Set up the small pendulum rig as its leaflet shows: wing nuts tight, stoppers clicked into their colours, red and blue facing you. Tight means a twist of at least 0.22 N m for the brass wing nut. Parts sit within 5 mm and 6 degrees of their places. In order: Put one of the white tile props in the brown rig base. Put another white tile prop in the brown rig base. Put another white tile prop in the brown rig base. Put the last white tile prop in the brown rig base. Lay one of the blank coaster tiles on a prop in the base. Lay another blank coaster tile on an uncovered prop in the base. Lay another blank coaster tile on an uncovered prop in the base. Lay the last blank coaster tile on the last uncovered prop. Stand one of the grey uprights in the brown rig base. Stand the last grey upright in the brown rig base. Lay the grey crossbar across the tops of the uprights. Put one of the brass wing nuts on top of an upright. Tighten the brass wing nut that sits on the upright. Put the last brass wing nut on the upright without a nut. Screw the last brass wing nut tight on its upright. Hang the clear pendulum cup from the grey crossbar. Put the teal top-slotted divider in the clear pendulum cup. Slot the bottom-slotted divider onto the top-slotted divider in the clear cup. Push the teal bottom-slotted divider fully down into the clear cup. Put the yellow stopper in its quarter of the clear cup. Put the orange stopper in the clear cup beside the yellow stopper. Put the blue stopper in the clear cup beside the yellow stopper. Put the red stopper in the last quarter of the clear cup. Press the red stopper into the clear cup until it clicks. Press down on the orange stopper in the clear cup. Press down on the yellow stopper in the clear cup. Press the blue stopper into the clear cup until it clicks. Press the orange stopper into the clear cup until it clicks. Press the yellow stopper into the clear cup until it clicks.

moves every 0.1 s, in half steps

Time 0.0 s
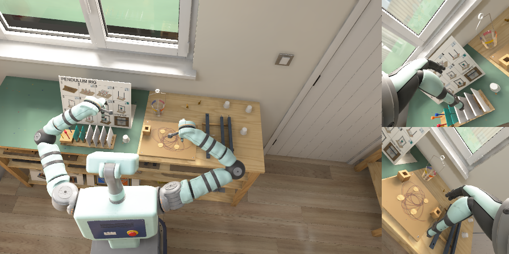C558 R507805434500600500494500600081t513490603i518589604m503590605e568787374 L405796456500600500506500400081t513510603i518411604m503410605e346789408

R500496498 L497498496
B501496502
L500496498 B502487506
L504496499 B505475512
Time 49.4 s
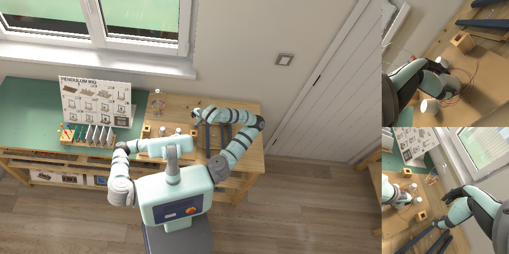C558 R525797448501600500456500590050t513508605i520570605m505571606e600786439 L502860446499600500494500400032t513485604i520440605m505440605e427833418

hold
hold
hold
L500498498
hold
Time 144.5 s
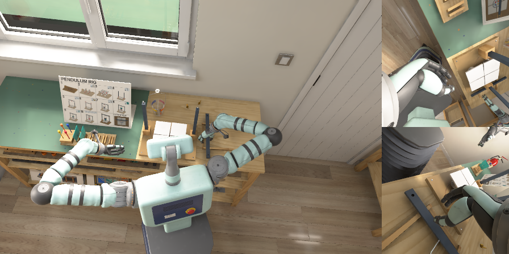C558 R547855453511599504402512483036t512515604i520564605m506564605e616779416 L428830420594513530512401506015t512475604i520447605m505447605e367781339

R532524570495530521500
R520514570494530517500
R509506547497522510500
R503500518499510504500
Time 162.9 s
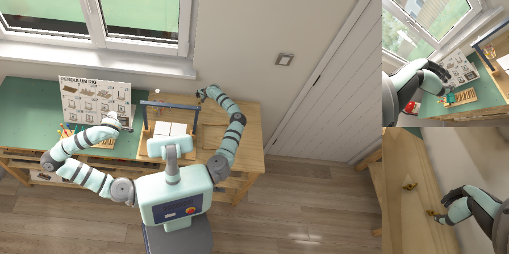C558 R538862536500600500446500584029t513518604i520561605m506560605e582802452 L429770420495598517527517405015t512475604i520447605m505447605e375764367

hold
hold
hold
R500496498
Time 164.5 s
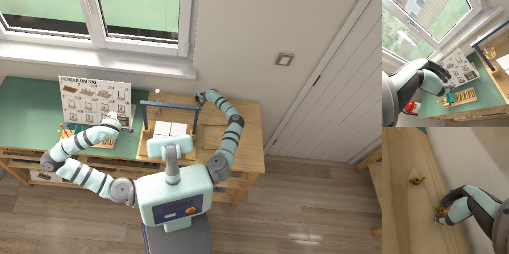C558 R537871535499600500445500584029t513518604i520561605m506560605e581807452 L429770420495598517527517405015t512475604i520447605m505447605e375764367

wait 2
Rt500503500i500498500m500497500
Rt500505500i500496500m500495500
R500496498t500505500m500495500
Rt500505500i500496500m500494500
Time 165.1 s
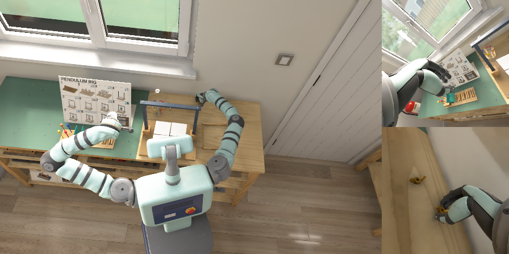C558 R537871535499600500446500584022t513522605i520558605m506556605e581808452 L429770420495598517527517405015t512475604i520447605m505447605e375764367

Rt500504500i500496500m500494500
Rt500504500i500496500m500494500
Rt499504500i500496500m500494500
Rt499504500i500496500m500496500
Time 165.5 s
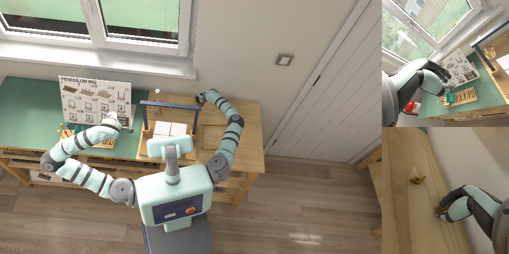C558 R537871535499600500446500584012t513526605i520553605m506550606e581808452 L429770420495598517527517405015t512475604i520447605m505447605e375764367

Rt500499500i500496500m500500499
Ri500496500
Ri500496500
Ri500495500
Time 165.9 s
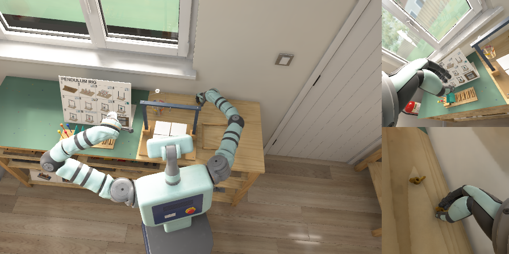C558 R537871535499600500446500584011t513525605i520548605m506550605e581808452 L429770420495598517527517405015t512475604i520447605m505447605e375764367

Ri500495500
Ri500495500
Rt500507498i499499499m499498499
Rt500511497i499498498m499496498
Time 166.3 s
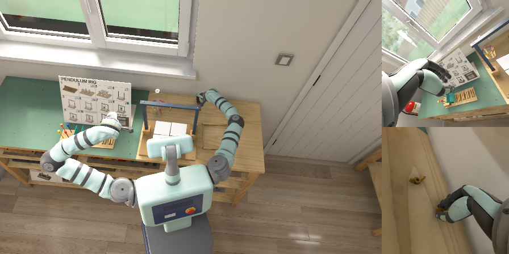C558 R537871535499600500446500584009t513525605i520544606m506550605e581808452 L429770420495598517527517405015t512475604i520447605m505447605e375764367

Rt501508498i499500499m500497499
Rt501507498i499497499m500497499
Rt501508498i499496498m500496499
Ri499495498m500495498
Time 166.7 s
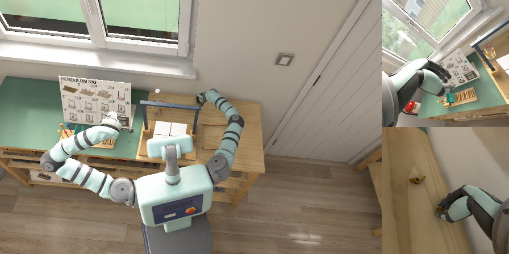C558 R537871535499600500446500584007t513528604i520546605m505550605e581808452 L429770420495598517527517405015t512475604i520447605m505447605e375764367

hold
R499492496t500509498
R499474496
R501452496
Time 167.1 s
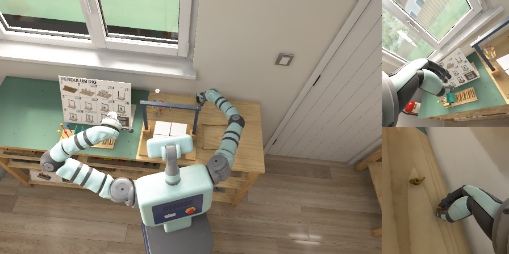C558 R537869535500600500446500584007t513528605i520545605m506549605e581806452 L429770420495598517527517405015t512475604i520447605m505447605e375764367

R507432491e514462496
R516418486e523452491
R529412476
R542410468t501511496
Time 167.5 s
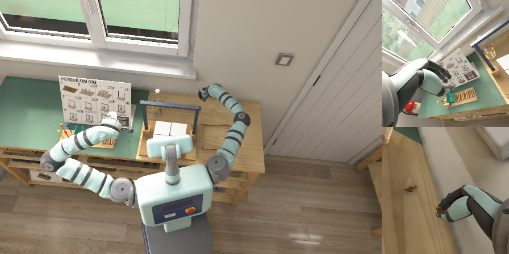C558 R541853533500600500446500584007t513528605i520545605m506549605e588796449 L429770420495598517527517405015t512475604i520447605m505447605e375764368

R551412460t501512496i499495498m499494497
R554416458t501513496
R554418458t501512496i499494498
R556420455
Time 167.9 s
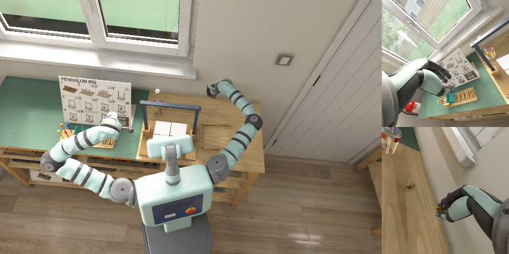C558 R552835524500600501446499584006t513529604i520545605m505549605e600787440 L429770420495598517527517405015t512475604i520447605m505447605e375764368

R558422455
R560424455
R560422453
R560424453
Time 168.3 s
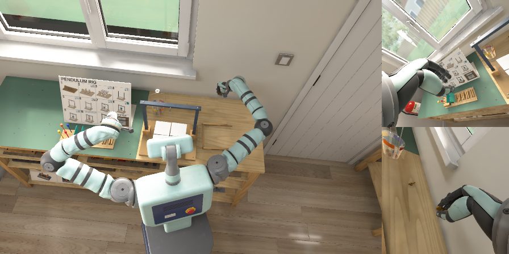C558 R566819515500600501446499584006t513529604i521545605m505549605e609781429 L429770420495598517527517405015t512475604i520447605m505447605e375764368

R560424453
R562426453
R562426453
R560426453
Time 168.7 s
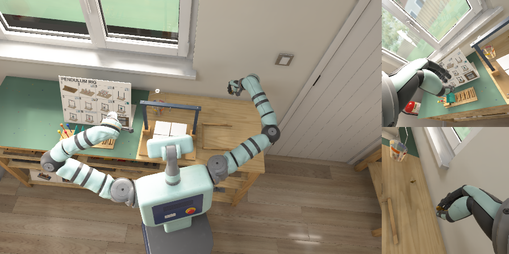C558 R579804505499600500446499584006t513529604i521545605m505549605e614778418 L429770420495598517527517405015t512475604i520447605m505447605e375764368

R560424453
R562424453
R562424453
R560424453
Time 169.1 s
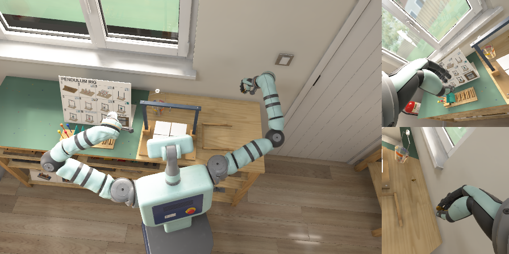C558 R593788495499600500446499584006t513529604i521545605m505549605e617776412 L429770420495598517527517405015t512475604i520447605m505447605e375764368

R560424453
R554430456
R532456473
R511482490
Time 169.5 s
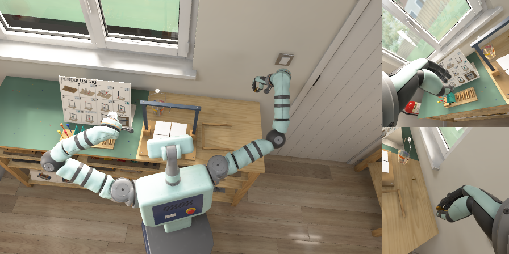C558 R604775487499600500446499584006t513529604i521545605m505549605e617774411 L429770420495598517527517405015t512475604i520447605m505447605e375764368

Rt501509497
Rt500507498i498496498m500495498
hold
hold
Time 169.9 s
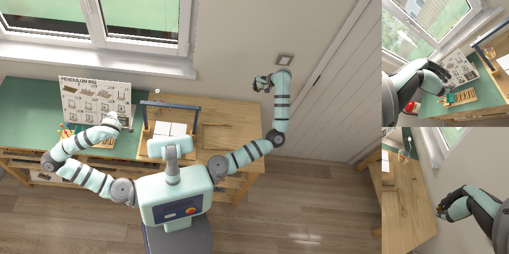C558 R604775487499600500446500584006t513528604i520545605m505549605e617774411 L429770420495598517527517405015t512475604i520447605m505447605e375764368

R497496494m500496498
hold
hold
hold
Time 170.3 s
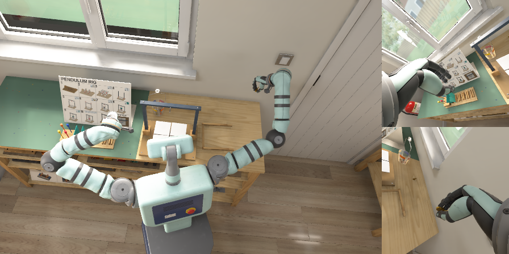C558 R604775487499600500446500584007t513528604i520545605m505549605e617774411 L429770420495598517527517405015t512475604i520447605m505447605e375764368

B501502499
B502507497
R495494497 B504515494
B507523490
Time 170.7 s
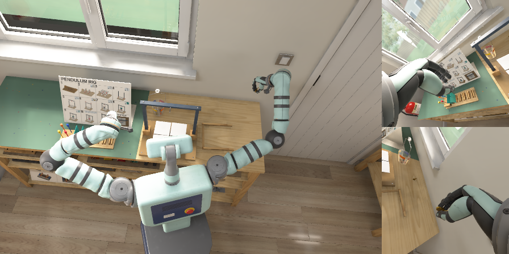C558 R603775486499600500446500584007t513528604i520545605m505549605e614774410 L428769421495598517526517405015t512475604i520447605m505447605e371765369

B509531487
B511539484
B514545481
B516550478
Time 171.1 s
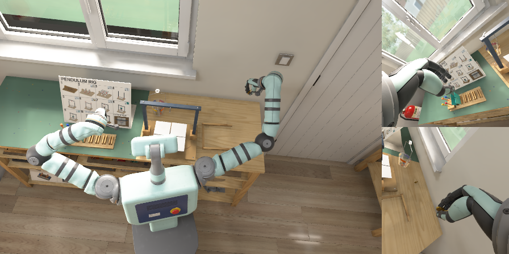C558 R591774481499600500451500587007t513528604i520545605m505549605e600774405 L413770424496598517521517404015t512475604i520447605m505447605e356765375

B517555477
B518560475
B519563473
B520565472
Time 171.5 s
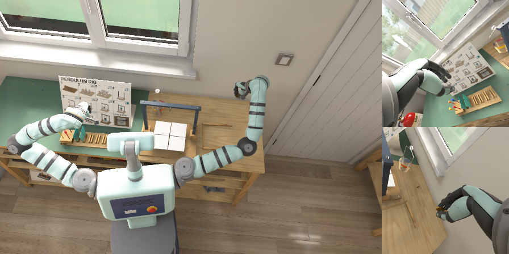C558 R575775475499600500457500591007t513528604i520545605m505549605e578774398 L393770432497598517514517403015t512475604i520447605m505447605e332765388

B520566472
B520566472
B520566473
B520564473
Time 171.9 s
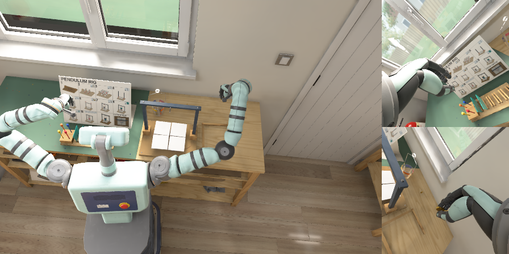C558 R555774469499600500465500594007t513528604i520545605m505549605e552774392 L370770442499598517505517402015t512475604i520447605m505447605e306764404

B519561474
B517556476
B516552478
B514546481
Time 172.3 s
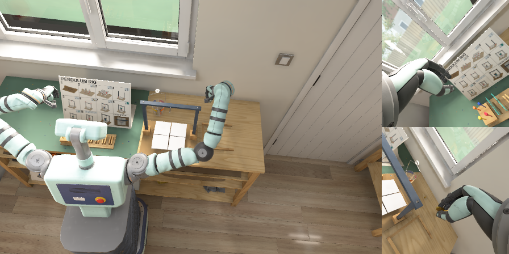C558 R538774466500600500473500596007t513528604i520545605m505549604e529774389 L351770453500598517498517402015t512475604i520447605m505447605e285764419

B512540483
B510533486
B508526489
B505518492
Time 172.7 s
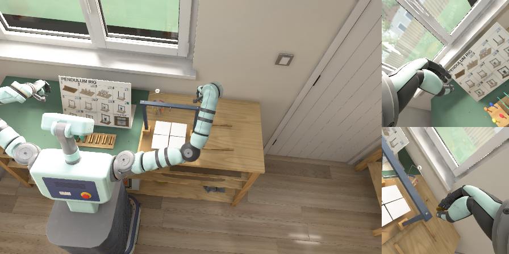C558 R527774465500600500477500597007t513528604i520545605m505549605e515774388 L340770460501598517494517402015t512475604i520447605m505447605e272764429

B503510496
hold
hold
hold
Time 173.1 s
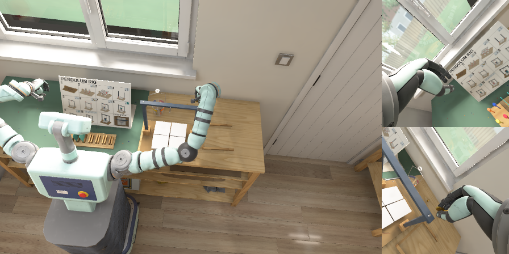C558 R526774464499600500478500597007t513528604i520545605m505549605e513774388 L339770461501598517493517402015t512475604i520447605m505447605e270764431

hold
hold
hold
hold
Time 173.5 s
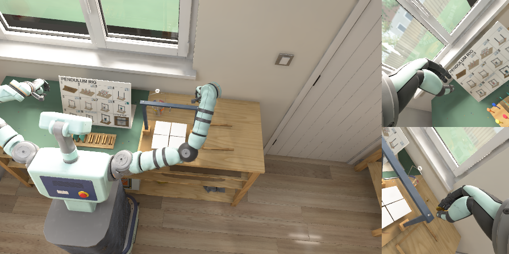C558 R526774465499600500478500597007t513528604i520545605m505549604e513774389 L339770461501598517493517402015t512475604i520447605m505447605e270764431

hold
R469462509504494499500
R438428519506488499500
R427416523506486497500
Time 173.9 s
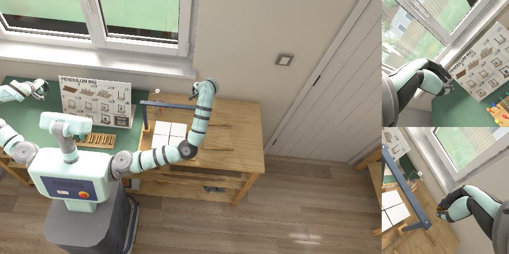C558 R520767467500600502473498596007t513528604i520545605m505549604e512772393 L340770461501598517493517402015t512475604i520447605m505447605e270764431

R427416523506486497500t501510497m500495498
R426416519508486497500t501511496i499495498m500494498
R427418515508486497500t501513496i499494498
R426418507510484497500t501512496
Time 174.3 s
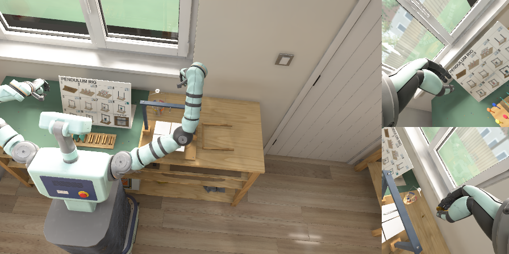C558 R504749472501600507463494593006t513528604i520545605m505549605e506765406 L339770461501598517493517402015t512475604i520447605m505447605e270764431

R425418501511484494500m500493497
R423418499511484492500
R423420497511484494500
R421422487515484494500
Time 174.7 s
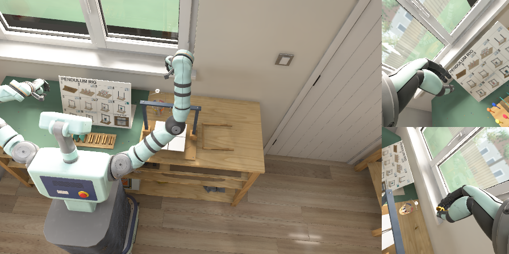C558 R488732472504599516451488587006t513529604i520545605m505549605e496754412 L339770461501598517493517402015t512475604i520447605m505447605e270764431

R422424479517484491500
R423426471519482491500
R422428467521482491500t501507498i498496499m500495498
R423432461523480491500
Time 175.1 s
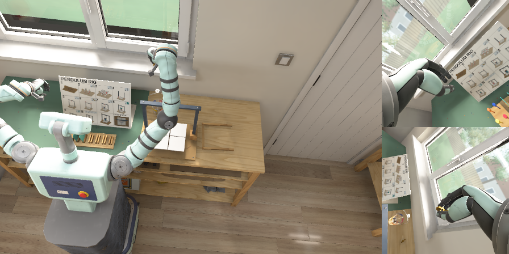C558 R471716468508595530439480577006t513528604i520545605m505549605e487745413 L339770461501598517493517402015t512475604i520447605m505447605e270764431

R425436454525478488500i499496498
R429444446527478490500t501509497
R434454439529480490500
R444464433529478490500t501510497i499495498m499494497
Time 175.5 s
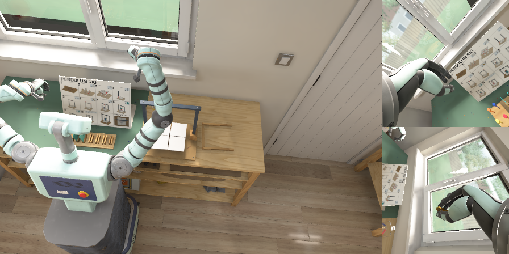C558 R455703457510586550426472561007t513528604i520545605m506549605e483741411 L339770461501598517493517402015t512475604i520447605m505447605e270764431

R450472433529478492500t501511497
R458480433531478491500t501512496i498494498m500493497
R464486435531480491500
R470492436529480492500
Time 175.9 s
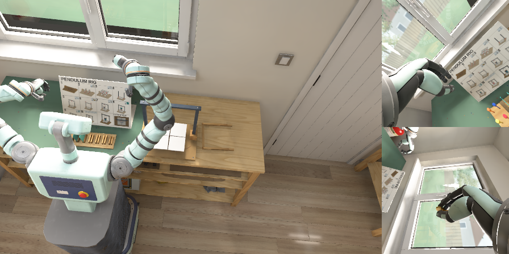C558 R445698443506571570416466541006t513528604i520545605m506549605e486742408 L339770461501598517493517402015t512475604i520447605m505447605e270764431

R476498435529480492500
R482502434531480493500
R487506437531480493500
R493510440531482493500
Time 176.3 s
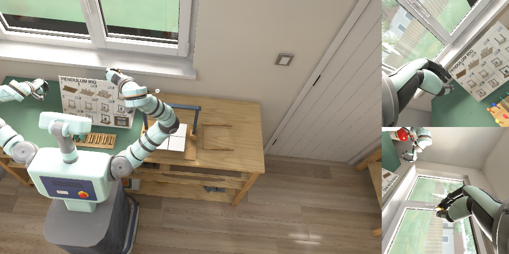C558 R440698430498551586409464520006t513528604i519545605m506549605e491746407 L339770461501598517493517402015t512475604i520447605m505447605e270764431

R498512442533484493500
R500514441533484493500
R502514443534484495500
R506514447534488495500
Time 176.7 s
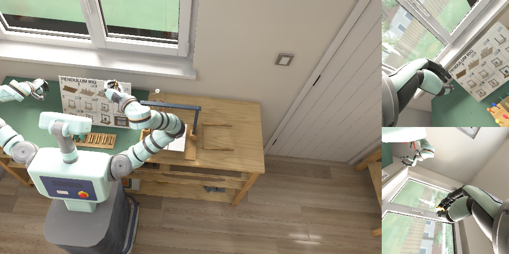C558 R440701418489527596406465499006t513528604i519545605m506549605e498753406 L339770461501598517493517402015t512475604i520447605m505447605e270764431

R509514448534488495500
R511512450536490495500
R513512450536492497500
R513512452536492499500e513532516
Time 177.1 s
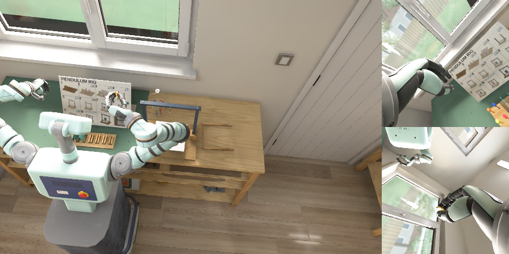C558 R442704407482500598406470483006t513528604i519545605m506549605e503761405 L339770461501598517493517402015t512475604i520447605m505447605e270764431

R515510453536494499500e504524528
R517508453536496499500e498518531
R517506453536498499500
R519506453536500501500
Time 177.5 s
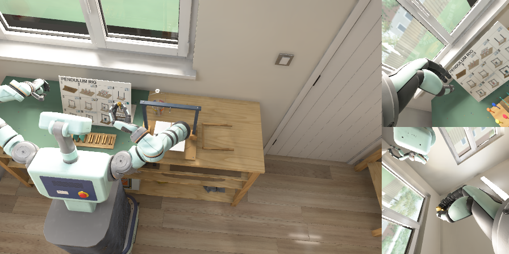C558 R446705397479472594407477472006t513528604i519545605m506549605e504765411 L339770461501598517493517402015t512475604i520447605m505447605e270765431

R520502457533500503500
R512500474520500501500
R503498490
Rt501510497i499496498m499494497
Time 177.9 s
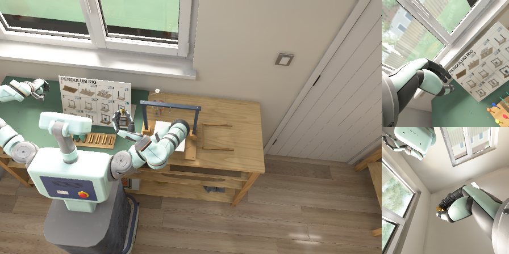C558 R450706391479457588407481469006t513528604i519545605m506549605e503766414 L339770461501598517493517402015t512475604i520447605m505447605e270764431

Rt500508498m499495497
Ri500497499
hold
hold
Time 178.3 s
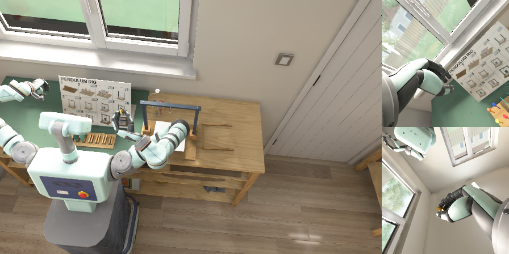C558 R449706391479457588407481469007t513528604i520545605m505549604e503766414 L339770461501598517493517402015t512475604i520447605m505447605e270764431

R499500496
hold
hold
R498496498
hold
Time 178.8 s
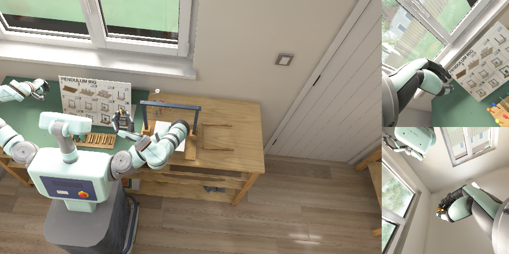C558 R449706391479457588407481469007t513528604i520545605m505549604e503766414 L339770461501598517493517402015t512475604i520447605m505447605e270764431

R504498487508500501500
R515500467525502502500
R524502454535504505500e487498524
R527500452537504507500e485494522
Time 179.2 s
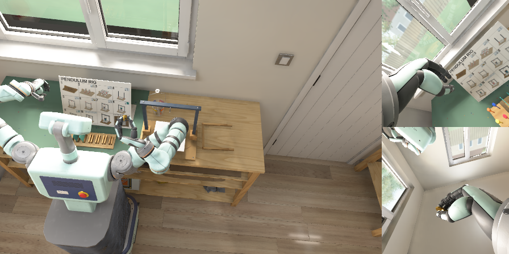C558 R454706384482440578407484467007t513528604i520545605m505549604e502766416 L339770461501598517493517402015t512475604i520447605m505447605e270764431

R529500451536506509500t501510497i498495498e488494516
R531500449536508511500t501511497m500494498
R531498449536508511500t501510497m500495498
R533498449536508511500t501508497i499496498m500496498
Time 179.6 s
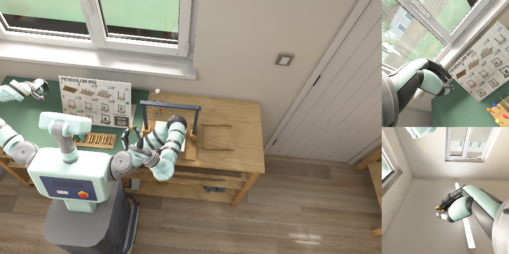C558 R461706372492420560406486468006t513528604i519545605m505549604e500764418 L339770461501598517493517402015t512475604i520447605m505447605e270764431

R535500448534510511500
R539500448534510513500e486484504
R541500446533510517500e484478502
R541500446533510517500t500510497m500495498e488482500
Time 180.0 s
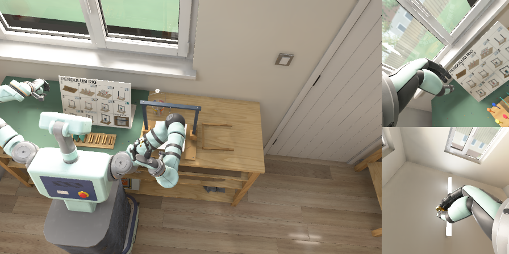C558 R471706360505408538406483472007t513528604i519545605m505549604e497761418 L339770461501598517493517402015t512475604i520447605m505447605e271765431

R544502445533512517500t501511497i499495498e490484499
R547504447531512520500t501512496m500494497e492484497
R551504446529510522500e491482495
R553506446528510524500e491482493
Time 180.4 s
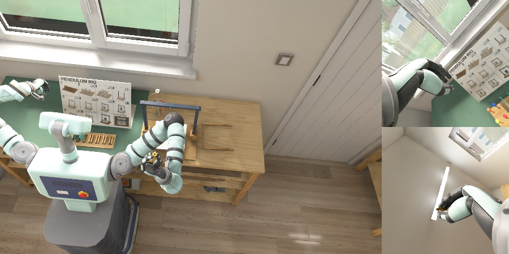C558 R483707348522404515407475475006t513528604i520545605m506549604e496757416 L339770461501598517493517402015t512475604i520447605m505447605e270764431

R555510447528510526500m499494498e491482491
R557510447528510526500e491482491
R561512449526510526500e492482489
R566518452523508531500e492484489
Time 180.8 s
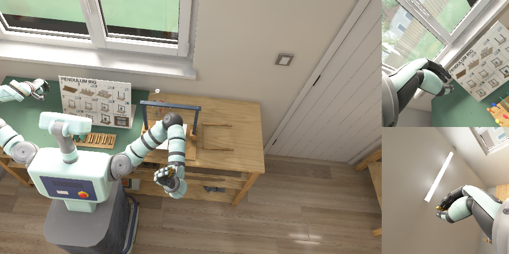C558 R497710337541409494411461475006t513528604i520545605m505549604e495753413 L339770461501598517493517402015t512475604i520447605m505447605e271765431

R570520455521508533500e494484487
R573520457521508533500e494484489
R575522461519504534500e494484487
R580526466517502536500e494488487
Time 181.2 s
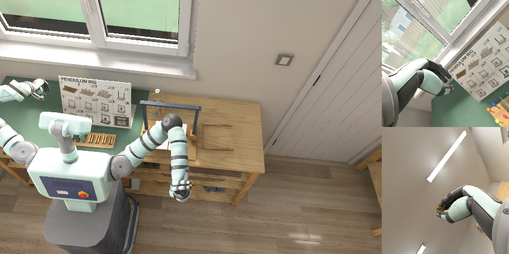C558 R514716328562424480422444472006t513528604i520545605m505549604e494750410 L339770461501598517493517402015t512475604i520447605m505447605e270764431

R583530474513502536500e496490488
R584532480511498537500e498492488
R587532485510496539500
R590534491508494539500e512514500
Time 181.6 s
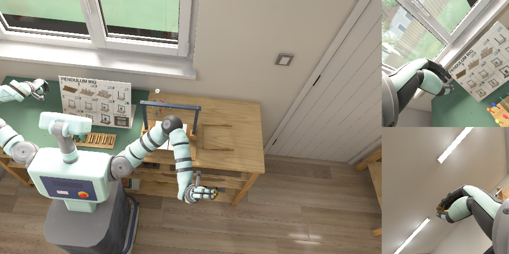C558 R535725325580446476440427466006t513528604i520545605m505549604e494749407 L339770461501598517493517402015t512475604i520447605m505447605e271765431

R589538499506492538500
R589538511502490538500
R588538519499486536500
R587538526497484537500e501500496
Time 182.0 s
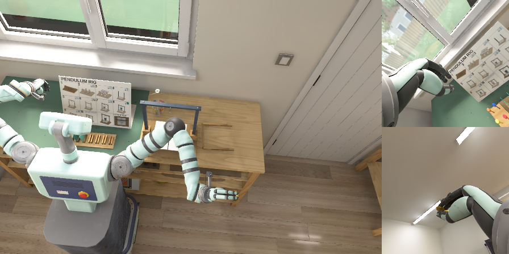C558 R555735328594470483465414462006t513528604i520545605m505549604e497752406 L339770461501598517493517402015t512475604i520447605m505447605e270764431

R584538534495482535500e499498496
R577536545492478531500
R573536554492476529500
R571534558492476529500
